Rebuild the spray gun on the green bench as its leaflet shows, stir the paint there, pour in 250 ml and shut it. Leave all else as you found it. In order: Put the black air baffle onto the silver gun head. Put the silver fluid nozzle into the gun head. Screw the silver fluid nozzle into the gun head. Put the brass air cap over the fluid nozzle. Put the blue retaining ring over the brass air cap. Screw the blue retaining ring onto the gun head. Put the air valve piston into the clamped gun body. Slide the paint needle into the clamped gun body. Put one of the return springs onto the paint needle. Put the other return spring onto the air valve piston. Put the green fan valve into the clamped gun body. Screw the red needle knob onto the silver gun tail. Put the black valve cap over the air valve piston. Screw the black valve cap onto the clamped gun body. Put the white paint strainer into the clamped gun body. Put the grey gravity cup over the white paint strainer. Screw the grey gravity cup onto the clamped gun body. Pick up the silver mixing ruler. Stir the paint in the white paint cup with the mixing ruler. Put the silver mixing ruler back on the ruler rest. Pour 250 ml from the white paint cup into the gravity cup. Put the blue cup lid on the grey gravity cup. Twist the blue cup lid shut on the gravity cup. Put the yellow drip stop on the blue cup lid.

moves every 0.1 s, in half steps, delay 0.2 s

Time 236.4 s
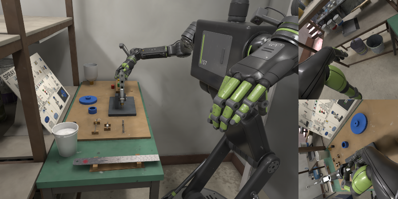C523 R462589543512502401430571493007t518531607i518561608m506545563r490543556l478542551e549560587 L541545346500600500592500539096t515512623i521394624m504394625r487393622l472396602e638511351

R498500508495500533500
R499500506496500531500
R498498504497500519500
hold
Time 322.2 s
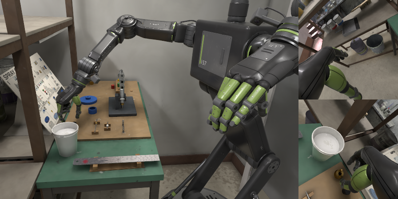C523 R419609451502600499423501436026t515518624i515575625m506543574r490540566l478539560e471525527 L541546346500600501592500539096t515512623i521394624m504394625r487393622l472396602e638511351

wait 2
R501498503
hold
R502500505
hold
R502498505
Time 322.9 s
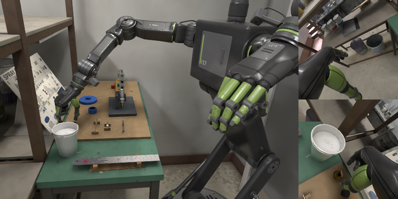C523 R418611451501600501424501435026t515518624i515575625m506543574r490540566l478539560e470526525 L541546346500600501592500539096t515512623i521394624m504394625r487393622l472396602e638511351

hold
hold
R500498504499510497500
R497498505498520495500
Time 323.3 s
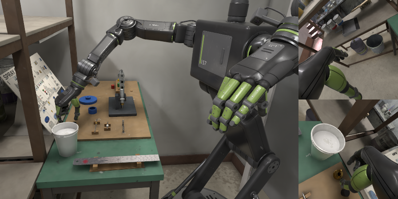C523 R418611452501600501424501435026t515518624i515575625m506543574r490540566l478539560e470526525 L541546346500600501592500539096t515512623i521394624m504394625r487393622l472396602e638511351

R496498507500532491500e498512495
R496498507499542488500
R496498507499550488500
R497498505500556491500
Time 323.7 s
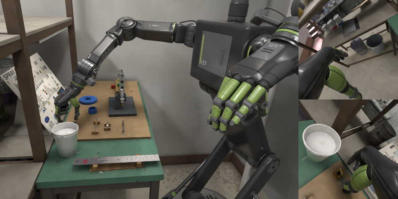C523 R417611452506600500414505450026t515518624i515575625m506543574r490540566l478539560e470527525 L541546346500600501592500539096t515512623i521394624m504394625r487393622l472396602e638511351

R498496504501562494500
R501496503502562496500
R503494499504562500500
R505492498505562503500
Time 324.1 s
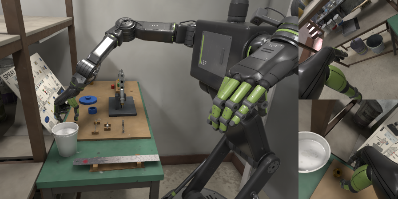C523 R417610453511599495401511490026t515518624i515575625m506543574r490540566l478539560e470528520 L541546346500600501592500539096t515512623i521394624m504394625r487393622l472396602e638511351

R504488496508560506500
R504488497510556507500
R504488497509546509500
R500492500507536508500
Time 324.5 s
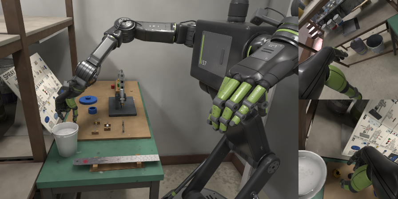C523 R417609452506600496406507535026t515518624i515575625m506543574r490540566l478539560e470527510 L541546346500600501592500539096t515512623i521394624m504394625r487393622l472396602e638511351

R498498504506524505500
R497502505504516504500
hold
hold
